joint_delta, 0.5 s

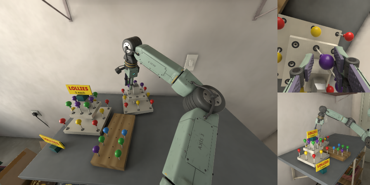R joints 17 109 -66 88 -79 99 -64, 702 298 187, 19 22 -96, 62 73 29, 34. Torso joints 581. Base. Camera 238 35 471, 77 33 -54, 39 -92 0

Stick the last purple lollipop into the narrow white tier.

R522526559528560546461500 B500500500
